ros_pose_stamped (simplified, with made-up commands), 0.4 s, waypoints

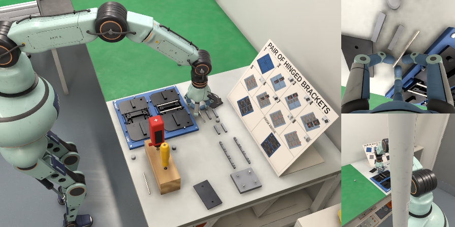R 618 -214 800, -1 0 -100, -100 2 1, 18, tips 0 -17 133, 15 9 133, -15 9 133. Base. Camera 152 -1147 1927, 24 63 -74, 93 -36 -1
pose: {position: {x: 0.6178, y: -0.2137, z: 0.8002}, orientation: {x: 0.701, y: -0.713, z: -0.002, w: 0.002}}
gripper: {position: 0.0184}
thumb: {thumb_x: 0.0000, thumb_y: -0.0169, thumb_z: 0.1325}
index: {index_x: 0.0146, index_y: 0.0087, index_z: 0.1328}
middle: {middle_x: -0.0153, middle_y: 0.0088, middle_z: 0.1326}
base: {forward: 0.0000, left: 0.0000, turn_left: 0.000}

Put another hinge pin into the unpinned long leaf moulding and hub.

pose: {position: {x: 0.6178, y: -0.2137, z: 0.7988}, orientation: {x: 0.701, y: -0.713, z: -0.001, w: 0.002}}
gripper: {position: 0.0087}
thumb: {thumb_x: 0.0000, thumb_y: -0.0119, thumb_z: 0.1325}
index: {index_x: 0.0106, index_y: 0.0057, index_z: 0.1328}
middle: {middle_x: -0.0113, middle_y: 0.0058, middle_z: 0.1326}
